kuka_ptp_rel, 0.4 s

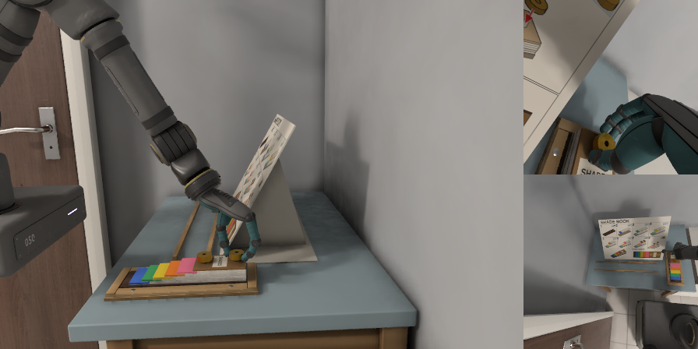R joints 8 33 11 119 70 -22 -52, 509 -14 835, 1 -1 -100, 91 -40 1, 22, tips 14 20 105, 20 55 105, 5 55 106. Torso joints 558. Base. Camera 533 -649 1101, 3 98 -20, 100 -4 -3

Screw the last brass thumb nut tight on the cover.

PTP_REL {A1 35.56, A2 13.53, A3 28.00, A4 -8.44, A5 -49.98, A6 24.39, A7 -11.63}
GRIP(32.6)
SET_thumb({thumb_x -0.3, thumb_y -4.9, thumb_z -0.8})
SET_index({index_x 0.0, index_y 4.0, index_z -0.1})
SET_middle({middle_x 0.0, middle_y 6.3, middle_z 0.1})
